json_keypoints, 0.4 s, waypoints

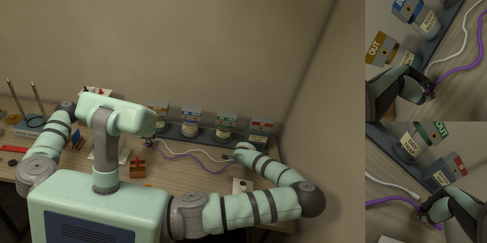R 538 -426 49, 6 -15 -99, 95 -30 11, 2, tips 12 26 105, 20 40 105, 6 42 107. L 551 27 44, -4 13 -99, -99 13 6, 10, tips 12 -27 104, 20 -48 106, 5 -51 105. Base. Camera -235 -238 850, 77 11 -62, 20 -98 7
{"right": {"points": [530.5, -408.2, 167.6, 527.4, -423.1, 48.1, 548.4, -429.6, 50.4], "thumb": [12.5, 26.5, 105.3], "index": [20.0, 39.9, 104.8], "middle": [5.7, 42.4, 107.1]}, "left": {"points": [556.1, 10.9, 163.2, 536.4, 28.8, 45.2, 566.1, 25.0, 43.5], "thumb": [12.0, -26.7, 104.0], "index": [20.2, -47.7, 105.9], "middle": [5.3, -50.9, 104.7]}, "base": [0.0, 0.0, 0.000]}

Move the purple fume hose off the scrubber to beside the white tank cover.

{"right": {"points": [529.4, -409.3, 134.3, 527.2, -424.7, 14.9, 546.2, -430.7, 16.9], "thumb": [12.8, 37.7, 102.2], "index": [19.0, 37.1, 103.6], "middle": [4.7, 35.4, 103.6]}, "left": {"points": [555.1, 9.2, 129.6, 540.2, 25.8, 11.2, 560.0, 23.1, 10.1], "thumb": [12.4, -36.3, 101.2], "index": [19.2, -43.2, 104.5], "middle": [4.9, -47.2, 103.2]}, "base": [-0.2, 0.0, 0.000]}
